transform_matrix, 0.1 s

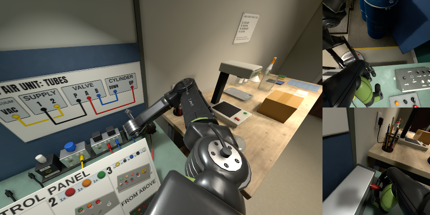R 411 -417 40, 38 -15 -91, -36 -93 1, 1, tips 16 35 105, 18 58 108, 7 45 62, -10 43 56, -22 42 51. L 396 300 353, 57 39 -73, 82 -14 56, 12, tips 18 -28 106, 17 -66 108, 7 -44 74, -10 -40 66, -21 -39 60. Base. Head -56 36. Camera 67 -72 575, 45 -67 -59, -83 -56 0
right matrix: 0.852 -0.363 0.377 0.411 -0.329 -0.932 -0.154 -0.417 0.407 0.008 -0.913 0.040; gripper: 0.001; thumb: 0.016 0.035 0.105; index: 0.018 0.058 0.108; middle: 0.007 0.045 0.062; ring: -0.010 0.043 0.056; little: -0.022 0.042 0.051
left matrix: -0.121 0.816 0.566 0.396 0.911 -0.135 0.390 0.300 0.394 0.562 -0.727 0.353; gripper: 0.012; thumb: 0.018 -0.028 0.106; index: 0.017 -0.066 0.108; middle: 0.007 -0.044 0.074; ring: -0.010 -0.040 0.066; little: -0.021 -0.039 0.060
base: 0.000 0.000 0.000
head: -0.982 0.634

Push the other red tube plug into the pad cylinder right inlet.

right matrix: 0.856 -0.368 0.363 0.418 -0.338 -0.930 -0.145 -0.418 0.391 0.002 -0.920 0.040; gripper: 0.000; thumb: 0.020 0.052 0.096; index: 0.023 0.038 0.095; little: -0.021 0.042 0.051
left matrix: -0.120 0.817 0.564 0.398 0.911 -0.135 0.390 0.300 0.395 0.560 -0.728 0.352; index: 0.017 -0.067 0.107; middle: 0.007 -0.044 0.073; ring: -0.010 -0.041 0.065
head: -0.980 0.634
